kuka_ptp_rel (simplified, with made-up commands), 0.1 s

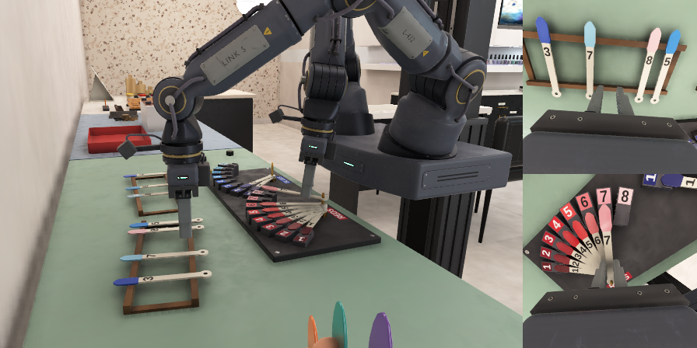R joints -61 61 -10 103 -18 34 102, 317 117 66, 10 -7 -99, -53 -85 0, 12. L joints 7 61 14 72 -41 56 16, 585 178 47, 0 0 -100, -18 -98 0, 24. Torso joints 534. Base. Camera 701 833 330, -35 -90 -27, -93 36 1

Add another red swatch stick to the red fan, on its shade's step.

R: PTP_REL {A1 2.17, A2 -0.01, A3 1.19, A4 -0.06, A5 0.52, A6 -0.46, A7 -1.63}
R: GRIP(0.0)
L: PTP_REL {A1 -2.15, A2 0.97, A3 -0.18, A4 -0.61, A5 0.24, A6 0.25, A7 1.81}
